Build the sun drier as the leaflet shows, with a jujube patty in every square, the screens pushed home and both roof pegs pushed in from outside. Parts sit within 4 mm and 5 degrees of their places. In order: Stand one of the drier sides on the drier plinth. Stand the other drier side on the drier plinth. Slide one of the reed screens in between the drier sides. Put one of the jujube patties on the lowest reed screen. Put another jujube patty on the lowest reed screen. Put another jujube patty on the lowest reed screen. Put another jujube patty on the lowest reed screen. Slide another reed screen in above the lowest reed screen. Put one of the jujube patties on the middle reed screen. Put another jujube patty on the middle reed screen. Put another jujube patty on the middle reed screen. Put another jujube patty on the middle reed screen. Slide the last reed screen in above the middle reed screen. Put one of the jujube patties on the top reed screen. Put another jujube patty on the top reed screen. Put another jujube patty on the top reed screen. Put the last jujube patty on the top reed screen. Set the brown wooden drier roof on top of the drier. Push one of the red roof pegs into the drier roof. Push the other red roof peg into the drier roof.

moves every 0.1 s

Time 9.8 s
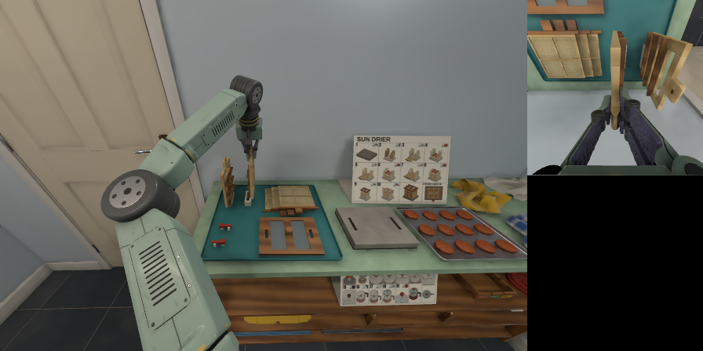C533 R489574403500594534400500500009e445554313

R554500485500499500500
R552501485
R553501485
R553501485
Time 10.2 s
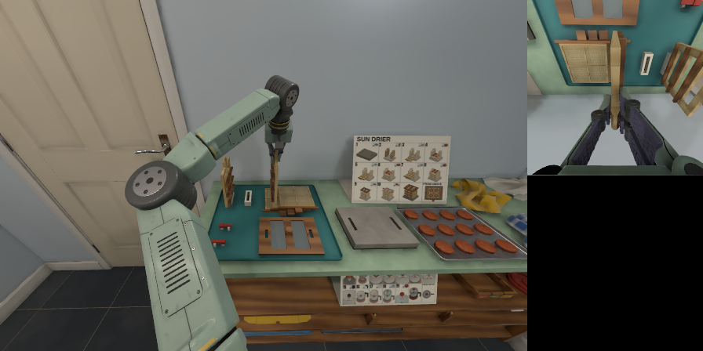C533 R510574398499594535400500499009e453552318

R553501485
R555501484
R555501484e532497514
R553501485
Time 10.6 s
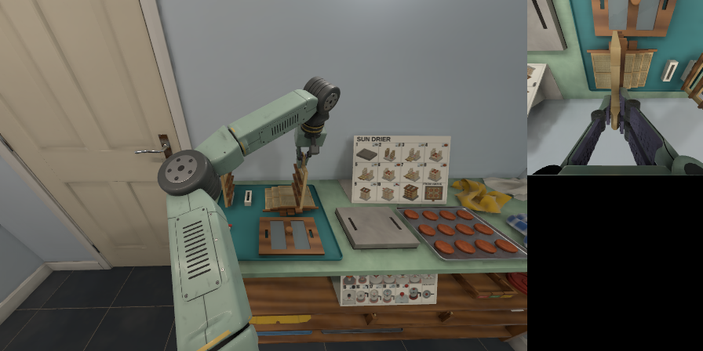C533 R533575391499594534400500499009e465549324

R552501485
R553500485
R554501484
R554501484
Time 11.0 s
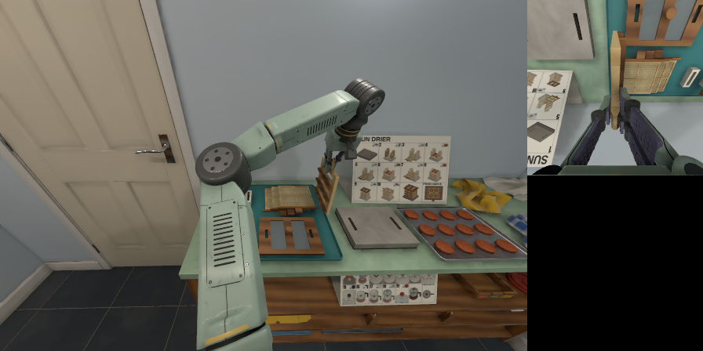C533 R559575384499594534400500499009e481547328

R553501485500499500500
R554500485
R554501484
R553501484
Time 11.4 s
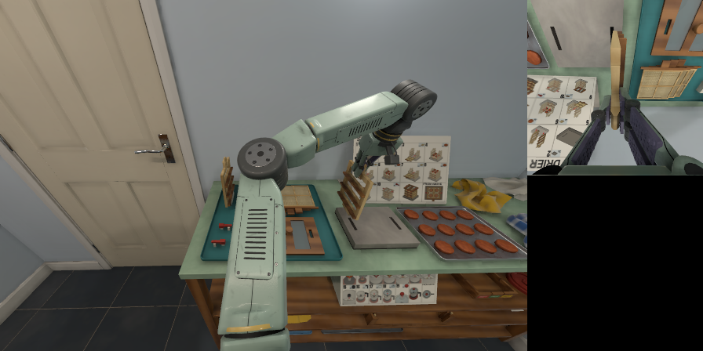C533 R580576378498594534400499498009e502545329

R553501485
R554501485
R554501485501500499500
R551501485
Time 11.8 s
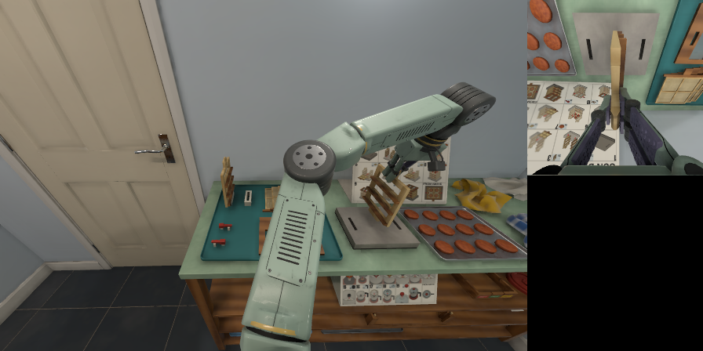C533 R606577371498594534400499497009e524545325

R549501485
R539503489
R523508494
R509509499
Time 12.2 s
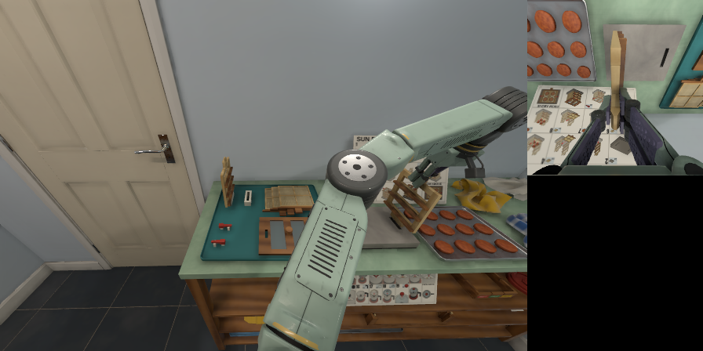C533 R622578366499594534400499497009e540547319

hold
hold
hold
R498500500
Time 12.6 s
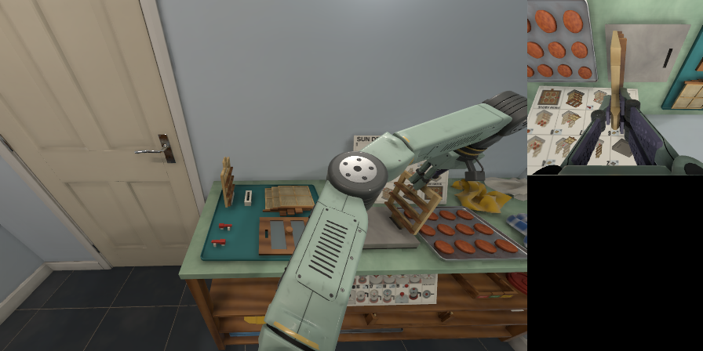C533 R623580366499594534400500498009e541548319

R497501501
R498501501
R499501500
R500503499
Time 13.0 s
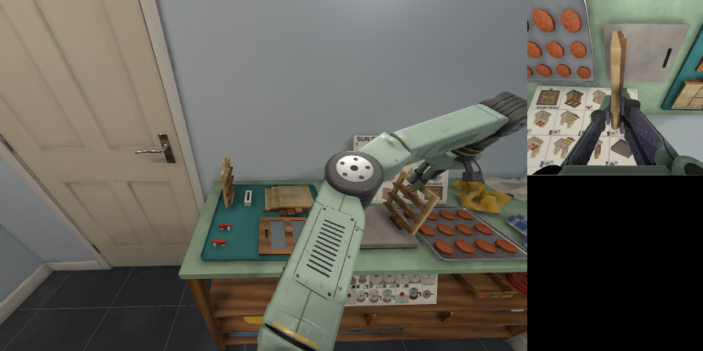C533 R622580366499594534400500498009e539548320

R500505500
R500508500
R500511500
R501512500
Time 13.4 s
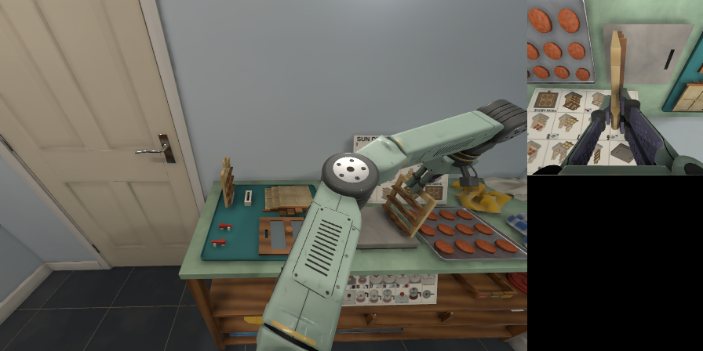C533 R622584366499594535400500498009e539549321

R501511500
R501507500
hold
R500500500
hold
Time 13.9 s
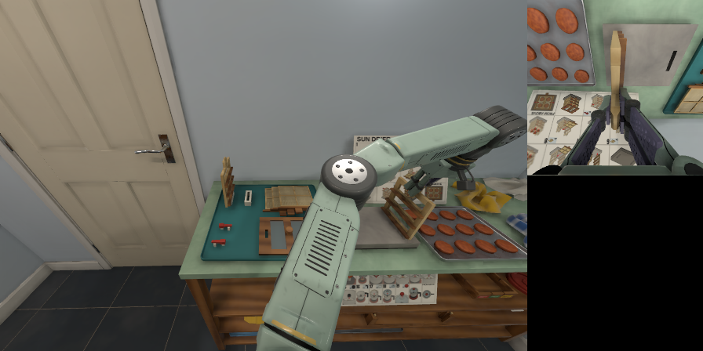C533 R622587366499594535400500498009e538551321

R500500500500500500530
hold
hold
hold
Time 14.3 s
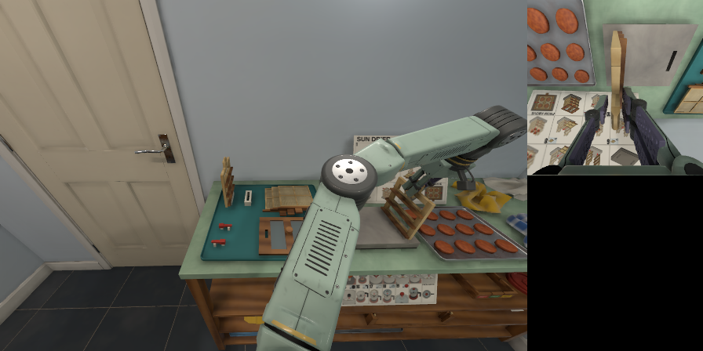C533 R622587366499594535400500498023e539551321

hold
hold
R500498500
R500485500
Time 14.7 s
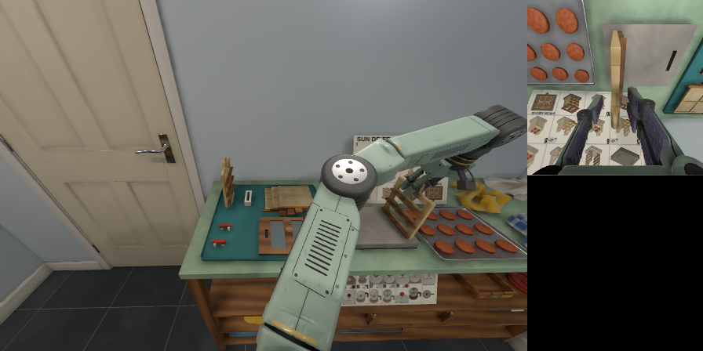C533 R622586366499594534400500498039e538551321

R499470500
R495462501
R487463503
R470475508e475490508
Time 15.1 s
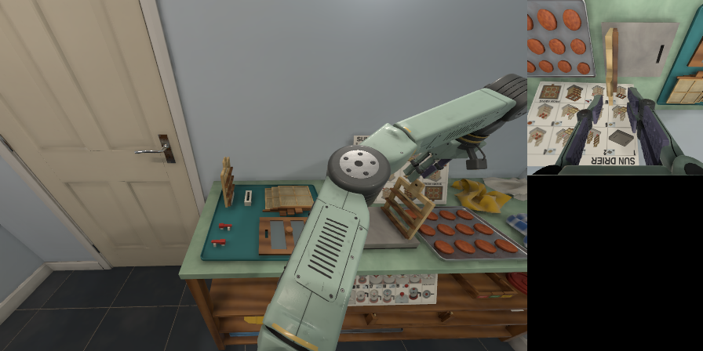C533 R618571367499594535400500498039e539544318

R453488512
R446497514
R444499514
R444500514
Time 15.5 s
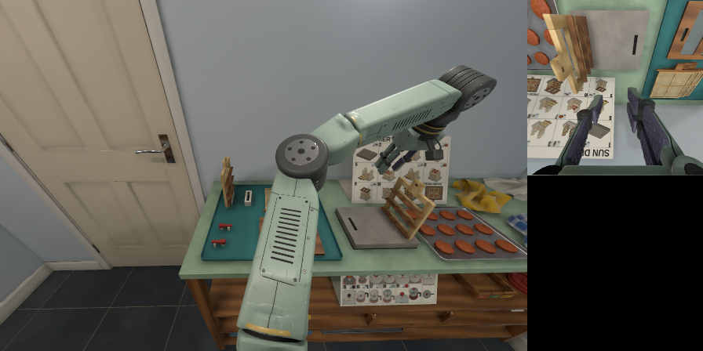C533 R595569373499594535400500498039e517542325

R445501514
R445502514
R444502514
R444501514e452506501
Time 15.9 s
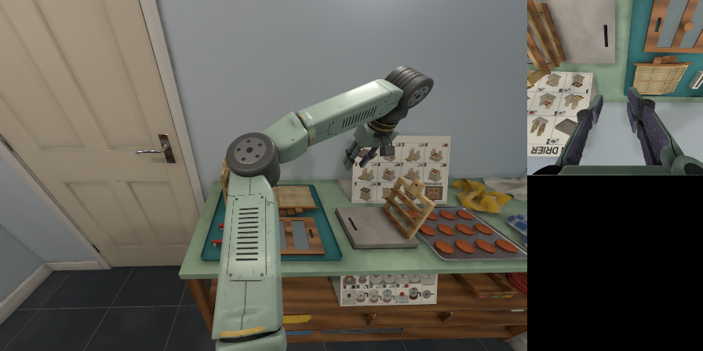C533 R571569379499594535400500498039e495542328

R445501513
R445501513
R446501513
R445501514499500500500
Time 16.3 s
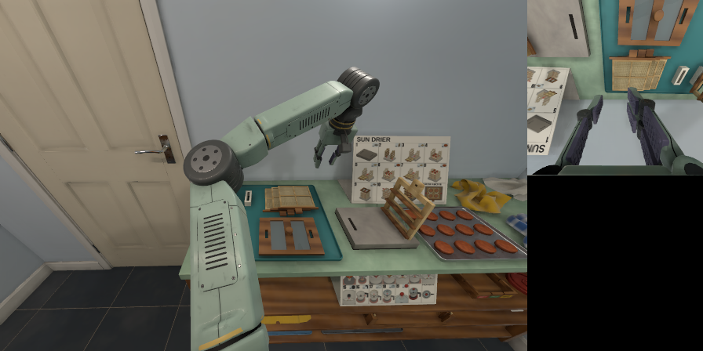C533 R548570384499594535400500498039e475545326

R445500514
R444500514
R445500513
R446501514500500501500
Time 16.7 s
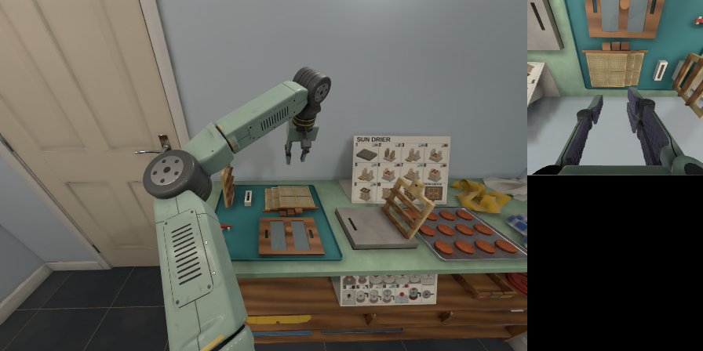C533 R523570390500594534400500498039e459548320

R445501514e473509488
R445501514e474510487
R444501514500500500500e476509487
R445500513
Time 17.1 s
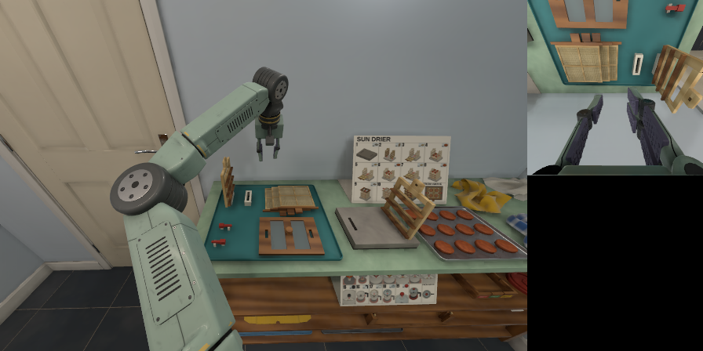C533 R500570396500594534400500499039e448551314

R446500513
R445500514
R446501514
R445502514
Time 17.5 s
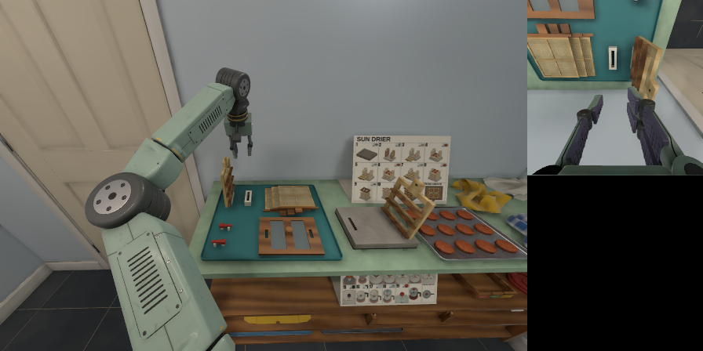C533 R476570402500594534400501499039e441553309

R449503512500501500500
R458510510
R474515507
R488511504
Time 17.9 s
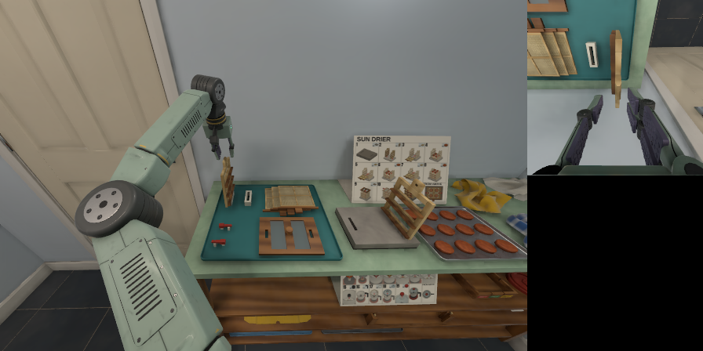C533 R460574406501594534400501500039e437556307

R497504501
hold
hold
R499510500
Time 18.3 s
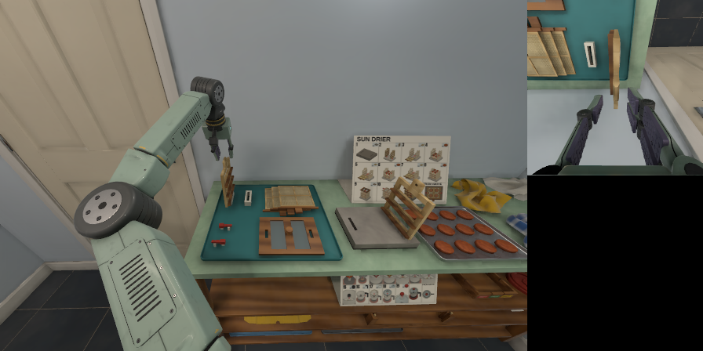C533 R460575406500594534400500500039e436557307

R499519499
R499523499
R500521500
R500518500
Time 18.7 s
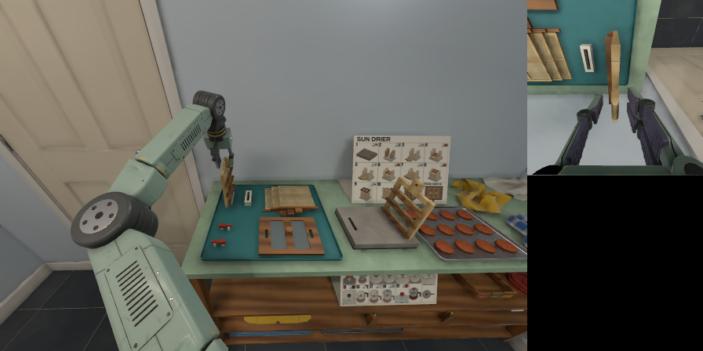C533 R460584405500594534400500500039e434562306

R500513500e497512501
R500507500e499507502
hold
hold
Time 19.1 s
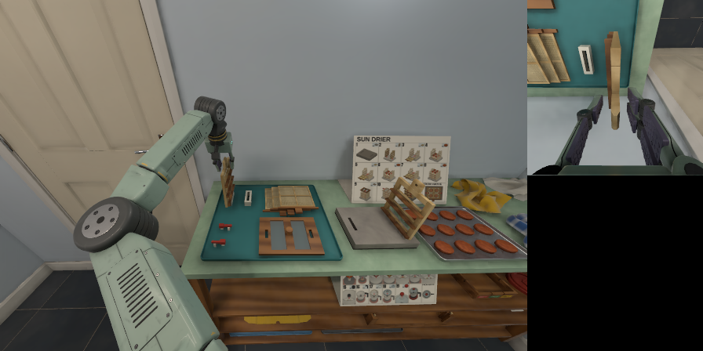C533 R460587405500594534400500499039e433565306

hold
R500500500500500500461
hold
hold
hold
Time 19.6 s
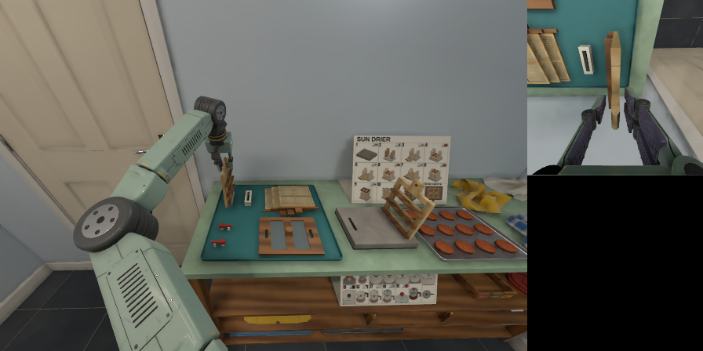C533 R460587405500594534400500499026e433565306

hold
hold
hold
hold
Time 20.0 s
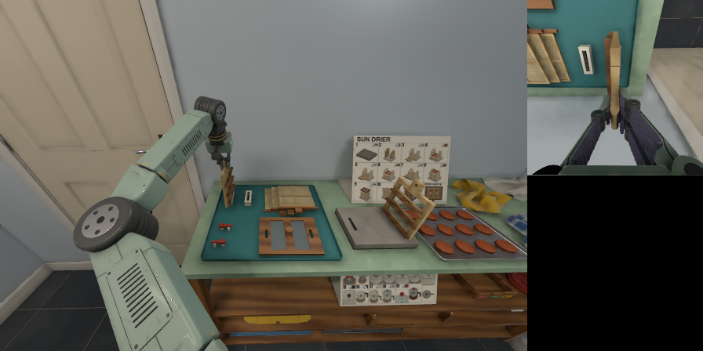C533 R460587405500594534400500499010e433565306

hold
hold
R500498500
R500489500
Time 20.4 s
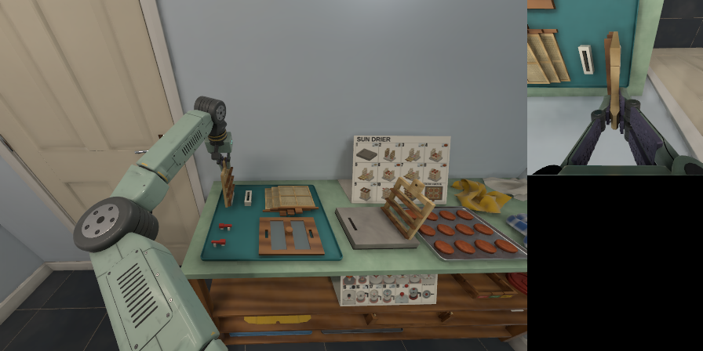C533 R460587405500594534400500499009e433564306

R500477500
R504471498
R511472496
R526482492
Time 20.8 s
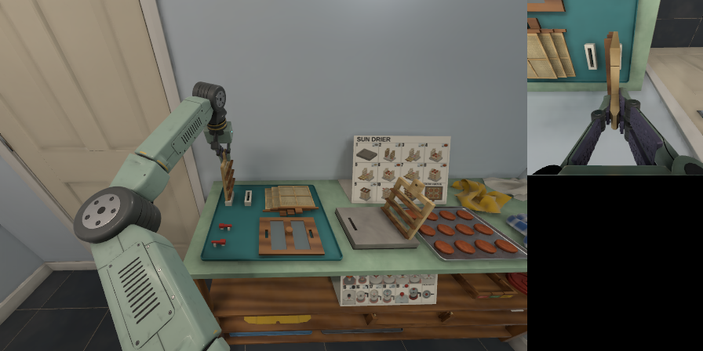C533 R462576405500594534400501500009e436558307

R540493487
R548499484
R550500483500500500500
R551500483
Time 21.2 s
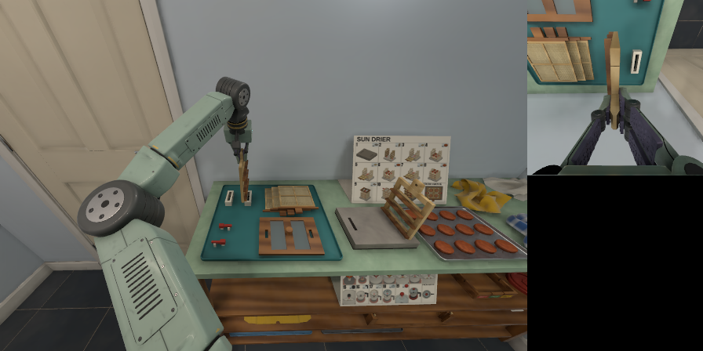C533 R478575399500594534400500499009e438556308

R550501483e512499511
R551501483
R551501483
R550500483
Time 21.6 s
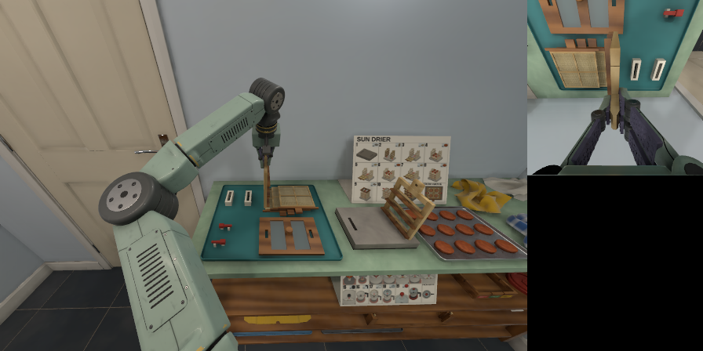C533 R503575391499594534400500499009e444555313

R551500483
R551501483
R551501483500499500500
R550501483
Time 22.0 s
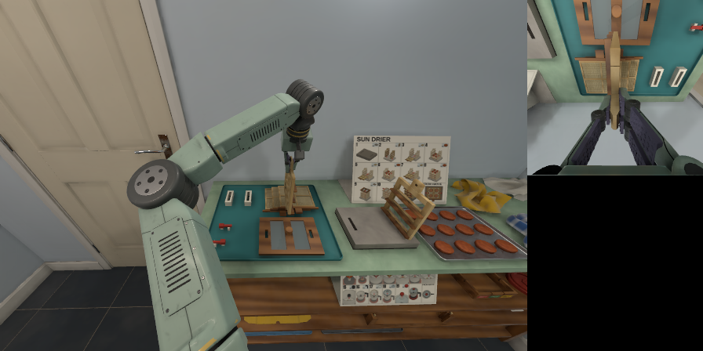C533 R522576385499594534400500499009e454551318

R552501482
R551501483e533495514
R550500483e534496513
R550500483
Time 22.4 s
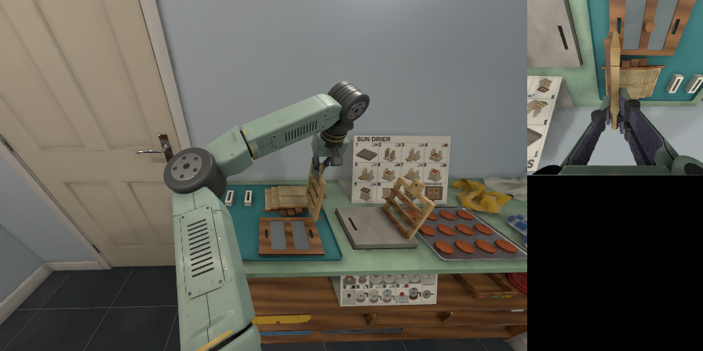C533 R544576378499594534400500498009e468548324

R550500483
R550501483
R549501484
R548501484
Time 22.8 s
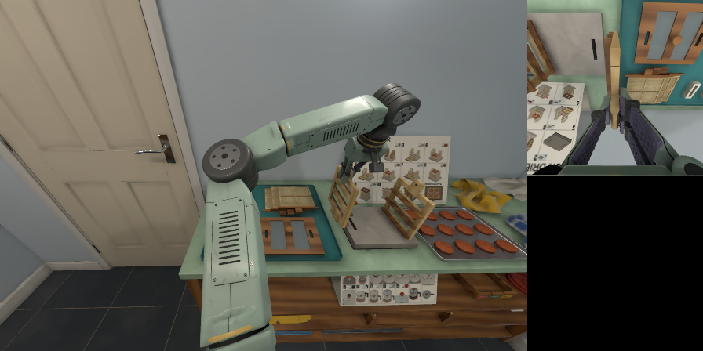C533 R569577370499594534400499498009e485545328

R543501485500500499500
R528505490
R514509495
R504507499
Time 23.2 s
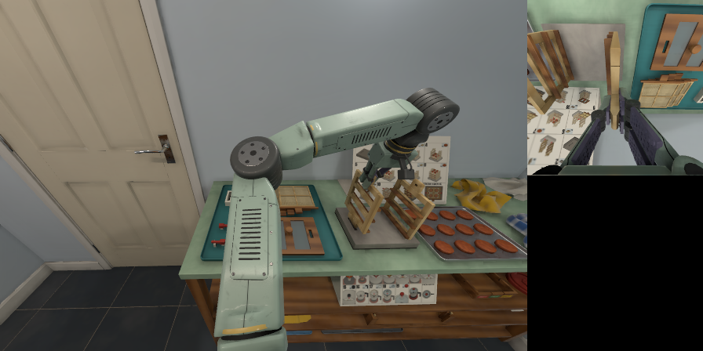C533 R582579365499594534400500498009e496545329

hold
hold
R500501500
R500502500
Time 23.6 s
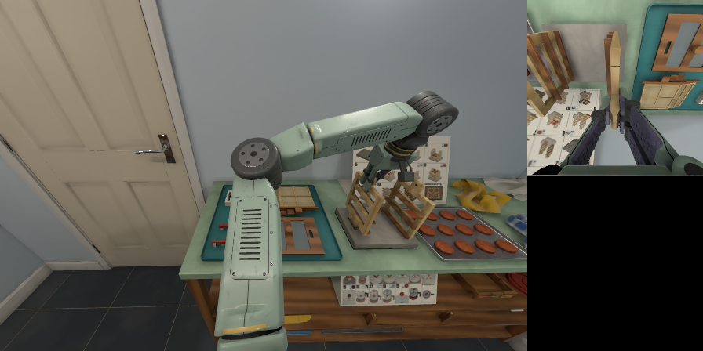C533 R582580365500594534400500498009e496545329

R500504500
R500506500
R500508500
R500510500
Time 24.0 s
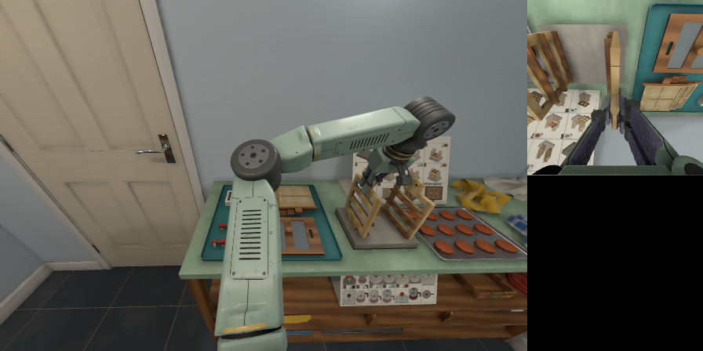C533 R582583365500594534400500498009e496546329

R500511500
R499511500
R499507500
hold
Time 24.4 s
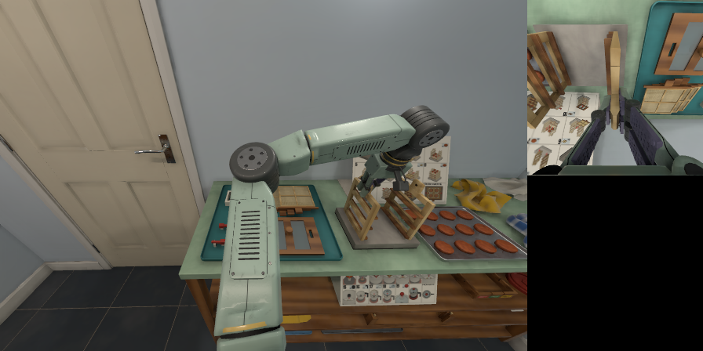C533 R582587365500594534400500498009e495548330

hold
R500500500500500500530
hold
hold
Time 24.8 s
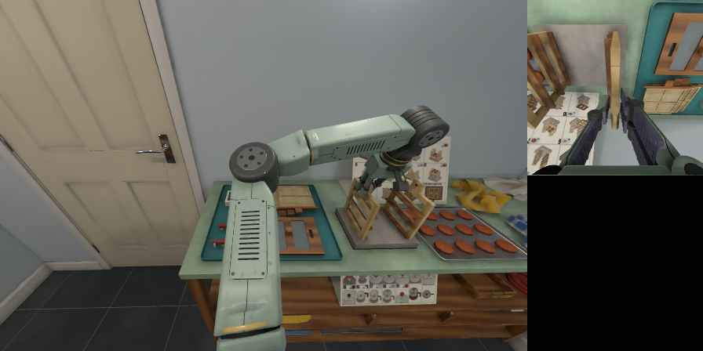C533 R582587365500594534400500498021e495548330

hold
hold
hold
R500498500
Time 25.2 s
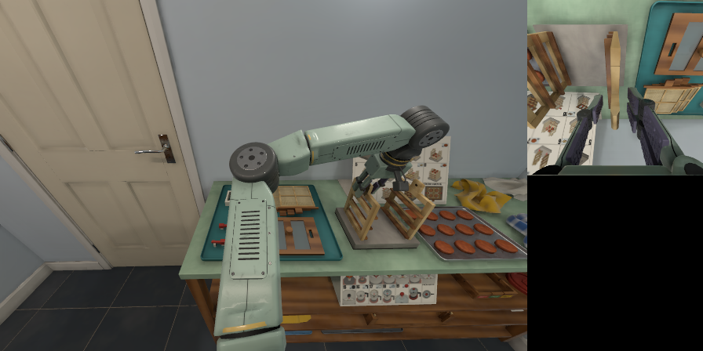C533 R582587365500594534400500498039e495548330

R500484500
R500469500
R495463503497500500500e506488495
R488466508495500500500e502491496
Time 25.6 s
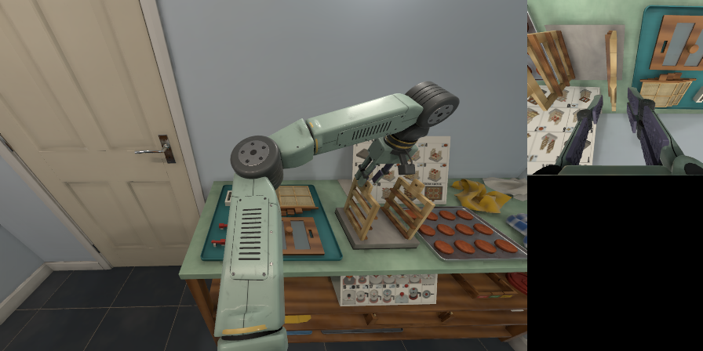C533 R580574366500595532400501498039e496544329

R475485517494500500500e489501500
R463505525493500500500e477509503
R458524528493500500500
R462535526493501500500
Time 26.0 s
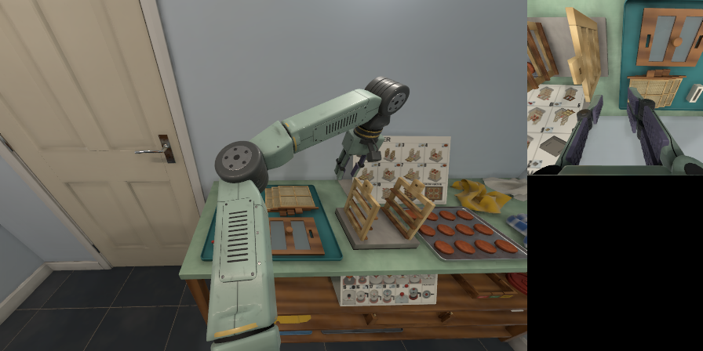C533 R565578376500598522400501498039e488547329

R465540524493501501500
R466540523493500500500
R465540523493500500500
R466539522493500500500
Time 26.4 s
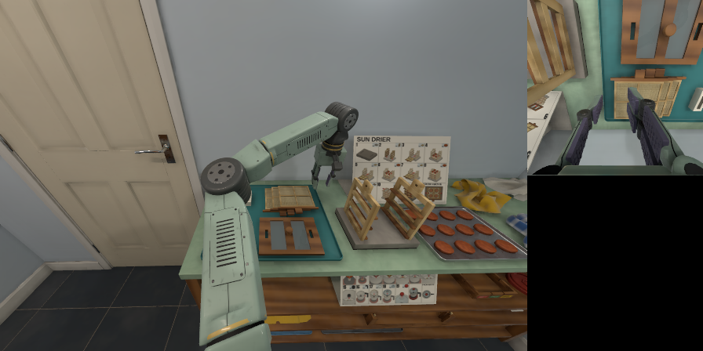C533 R550595386500599511400500499039e478558331

R466540522493500500500
R467539522493500500500
R470534520494500501500
R477526515496500501500
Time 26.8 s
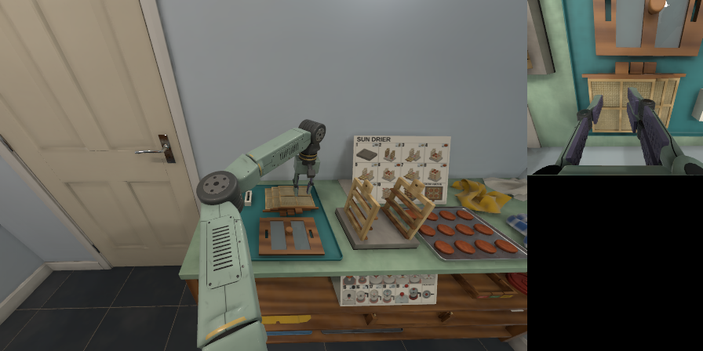C533 R537611395500600501400500499039e474567332

R488515508498501500500
hold
hold
hold
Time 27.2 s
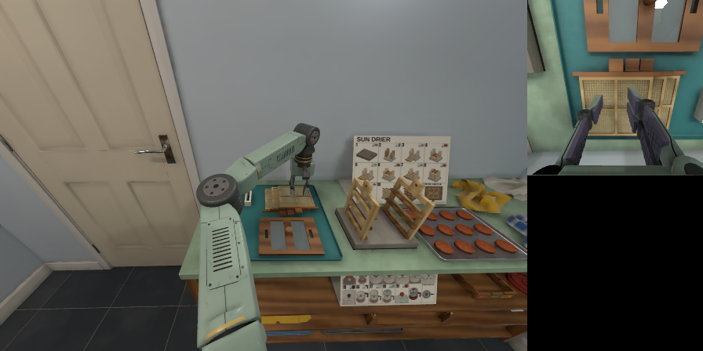C533 R535613396500600500400500500039e473569332

hold
R499509500500499500476
R498517500
R499520501
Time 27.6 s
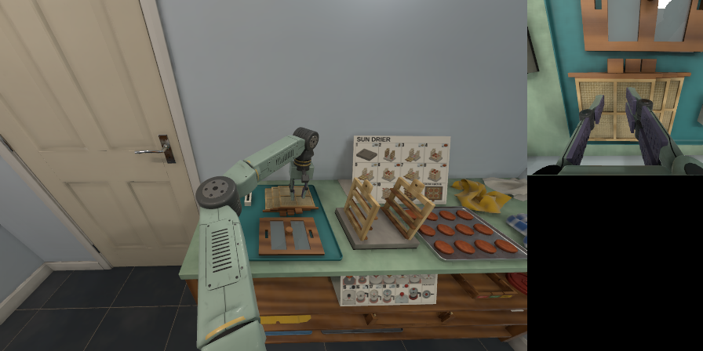C533 R535618396500600500400500499031e472571332

R500518501
R500515500
R500513499
R500507500
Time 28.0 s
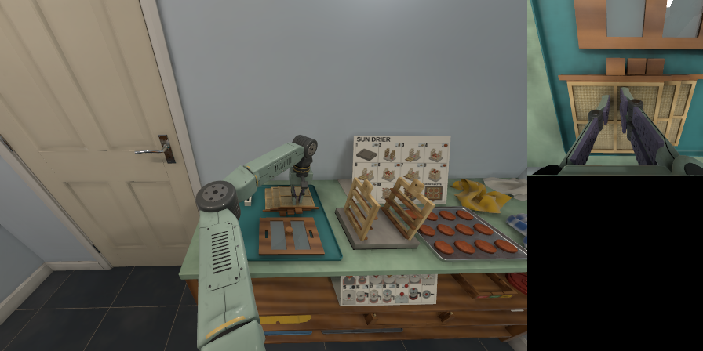C533 R535624396500600500400500499015e471574332

R500502500
hold
hold
R500501500500500500485
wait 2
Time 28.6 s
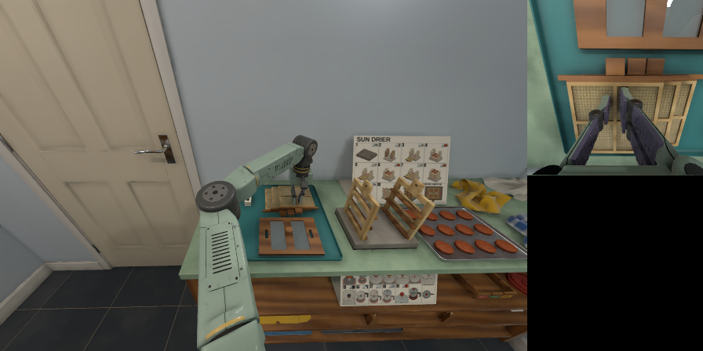C533 R535624396500600500400500499012e471574332

R500501500
hold
hold
hold
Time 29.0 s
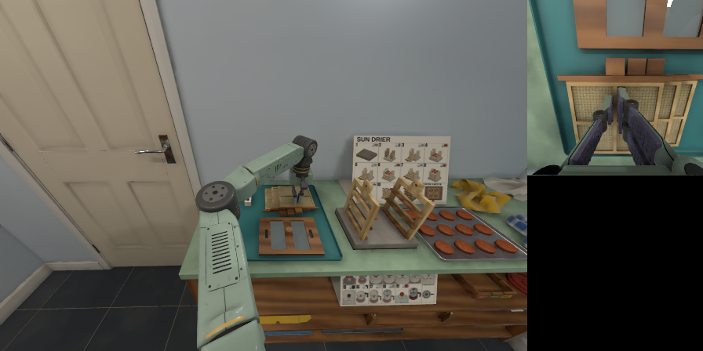C533 R535624396500600500400500499005e471574332

hold
R500494500
R500481499
R500476489
